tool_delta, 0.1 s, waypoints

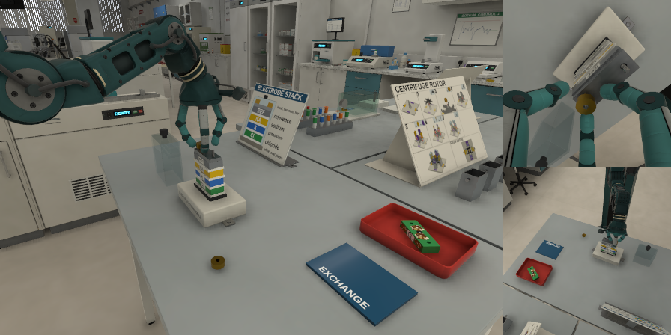R -115 227 656, 0 100 0, -71 0 -70, 41, tips 0 -34 154, 23 13 152, -23 13 152. Base. Camera 385, 0 41 91, 100 0 0

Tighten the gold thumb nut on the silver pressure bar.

R497501500500500501497t500506498i499499500m500500500 B500500500
